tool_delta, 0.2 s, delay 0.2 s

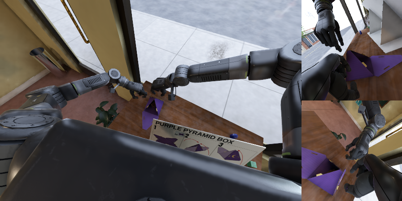R 46 529 335, 7 99 8, -95 5 32, 19, tips 15 23 125, 15 70 125, 7 44 74, -10 40 66, -22 39 59. L -66 596 342, 29 93 -24, -95 32 6, 17, tips 17 -24 106, 17 -68 107, 6 -44 74, -10 -40 65, -21 -39 59. Base. Head 15 61. Camera 665, 0 88 48, 100 0 0

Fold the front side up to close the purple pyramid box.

R487499512500506502499t500500500i500500500m500500500l500500500 L551515512494492508501t500500500i499497501m500500501r500500501l500500500 B500500500
